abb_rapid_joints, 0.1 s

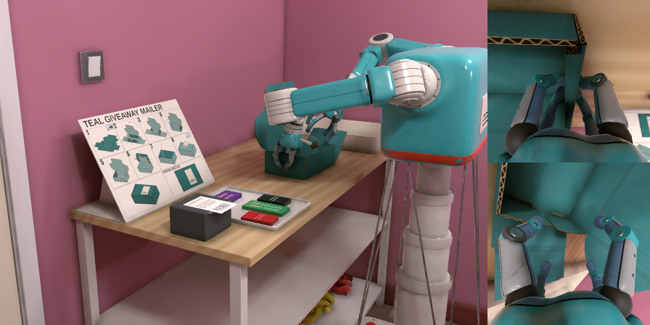R joints 90 53 -98 128 44 -67 125, 455 -147 116, 57 10 -81, 79 -32 52, 95, tips 0 -54 124, 54 0 123, 0 54 123, -54 0 123. L joints 72 35 -77 99 64 -81 35, 466 96 41, 21 1 -98, -69 71 -14, 12, tips 0 13 121, 12 0 121, 0 -12 121, -12 0 121. Torso joints 437. Base. Camera -304 1642 535, 50 -82 -27, -86 -52 0
T_ROB_R: MoveAbsJ [89.7,53.4,-98.0,127.9,43.6,-67.1,125.4], vmax, fine, tool0;
T_ROB_R: g_MoveTo 94.6;
T_ROB_R: Set_thumb [0.0,-54.1,123.6];
T_ROB_R: Set_index [54.3,0.0,123.5];
T_ROB_R: Set_middle [0.0,53.9,123.2];
T_ROB_R: Set_ring [-54.5,0.0,123.1];
T_ROB_L: MoveAbsJ [71.9,34.5,-76.9,99.2,63.6,-81.0,35.2], vmax, fine, tool0;
T_ROB_L: g_MoveTo 11.6;
T_ROB_L: Set_thumb [0.0,12.5,120.9];
T_ROB_L: Set_index [11.7,0.0,120.5];
T_ROB_L: Set_middle [0.0,-12.4,121.4];
T_ROB_L: Set_ring [-12.4,0.0,121.0];
Set_torso [437.0];
Set_base [0.0,0.0,0.0];

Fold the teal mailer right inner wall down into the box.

T_ROB_R: MoveAbsJ [94.4,55.2,-100.0,126.6,52.8,-62.4,114.0], vmax, fine, tool0;
T_ROB_R: g_MoveTo 95.4;
T_ROB_R: Set_thumb [0.0,-54.4,123.5];
T_ROB_R: Set_index [55.0,0.0,123.4];
T_ROB_R: Set_middle [0.0,54.5,123.1];
T_ROB_R: Set_ring [-55.3,0.0,123.3];
T_ROB_L: MoveAbsJ [71.4,34.0,-77.4,98.4,62.9,-80.5,35.1], vmax, fine, tool0;
T_ROB_L: g_MoveTo 0.0;
T_ROB_L: Set_thumb [0.0,-6.9,107.8];
T_ROB_L: Set_index [-11.2,0.0,103.0];
T_ROB_L: Set_middle [0.0,14.5,100.2];
T_ROB_L: Set_ring [12.6,0.0,102.0];
Set_torso [437.9];
